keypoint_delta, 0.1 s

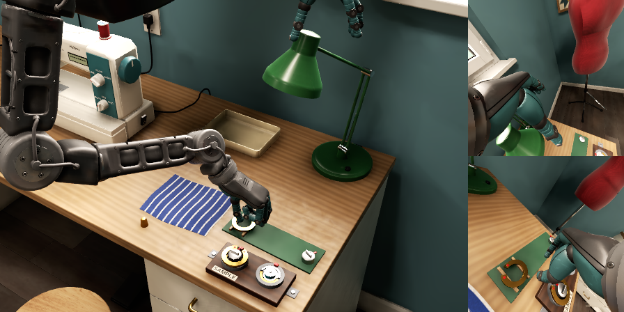R 40 845 846, 0 100 -1, 96 0 -28, 20, tips 15 22 125, 15 72 125, 6 43 74, -10 40 66. L 167 403 881, 4 96 -27, -99 0 -15, 96, tips 15 12 123, 21 -106 124, 4 -106 125, -13 -107 122. Base. Camera 917, 0 62 79, 100 0 0

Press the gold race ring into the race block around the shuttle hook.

R487515538504500495497500505t500500500i500500500m500500500r500500500 L500500500 B500500500
